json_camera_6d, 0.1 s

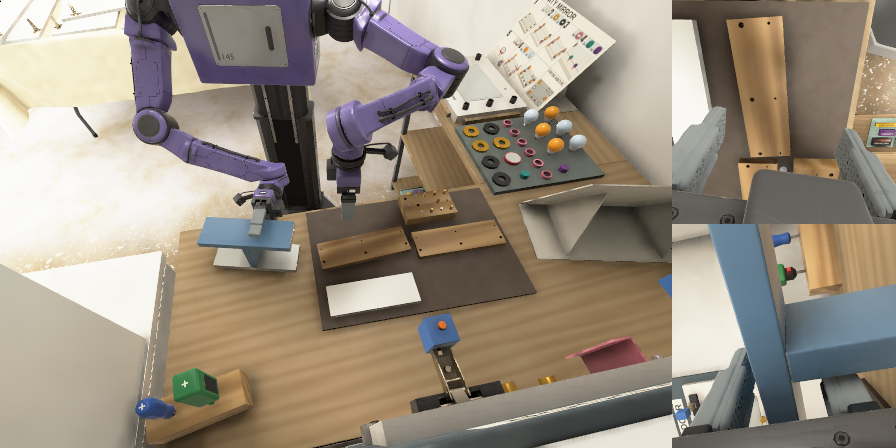R -193 36 794, -7 82 -56, 2 56 83, 50. L 27 -61 759, 1 56 83, 1 -83 56, 94. Base. Camera 799, -2 -56 -83
{"right": {"position": [-0.193, 0.036, 0.794], "rotation": [-0.997, -0.051, 0.057, 0.019, 0.563, 0.826], "gripper": 0.050}, "left": {"position": [0.027, -0.061, 0.759], "rotation": [-1.000, 0.001, 0.014, 0.007, -0.826, 0.564], "gripper": 0.094}, "base": [0.000, 0.000, 0.000]}

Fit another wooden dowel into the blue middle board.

{"right": {"position": [-0.191, 0.011, 0.811], "rotation": [-0.997, -0.051, 0.058, 0.019, 0.564, 0.826], "gripper": 0.050}, "left": {"position": [0.095, -0.091, 0.785], "rotation": [-0.999, 0.042, -0.004, -0.037, -0.828, 0.560], "gripper": 0.054}, "base": [0.000, 0.000, 0.000]}
